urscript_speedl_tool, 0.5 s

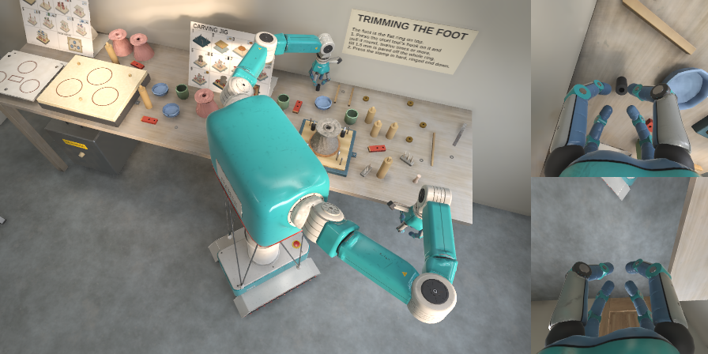R 472 1067 447, 0 100 0, 91 0 41, 27, tips 0 -20 123, 21 0 123, 0 20 123, -20 0 123. L 257 1197 1274, -1 100 1, 85 2 -53, 35, tips 0 24 123, 24 0 123, 0 -24 123, -24 0 123. Base. Camera 1256, 0 86 52, 100 0 0

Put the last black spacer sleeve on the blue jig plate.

speedl(in_tool([0.000, 0.000, 0.000, 0.00, 0.00, 0.00]), a=5) # right
rq_move(200) # right
set_thumb([0.000, 0.000, 0.000]) # right
set_index([0.000, 0.000, 0.000]) # right
set_middle([0.000, 0.000, 0.000]) # right
set_ring([0.000, 0.000, 0.000]) # right
speedl(in_tool([0.000, 0.007, 0.024, 0.00, 0.00, 0.00]), a=5) # left
rq_move(184) # left
set_thumb([0.000, 0.000, 0.000]) # left
set_index([0.000, 0.000, 0.000]) # left
set_middle([0.000, 0.000, 0.000]) # left
set_ring([0.000, 0.000, 0.000]) # left
set_base([0.000, 0.000, 0.000])
